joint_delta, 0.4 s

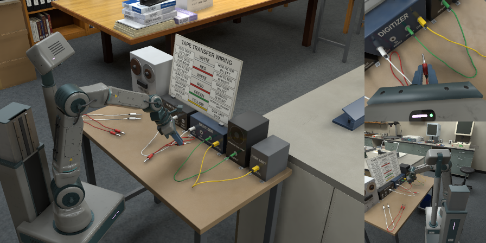R joints -49 6 13 112 -28 39 50, 351 410 76, 44 25 -86, 49 -87 0, 12. Torso joints 293. Base. Camera 975 -922 1086, -36 77 -53, 91 41 -1

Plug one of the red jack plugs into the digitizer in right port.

R589548562464691421073488 B500500500
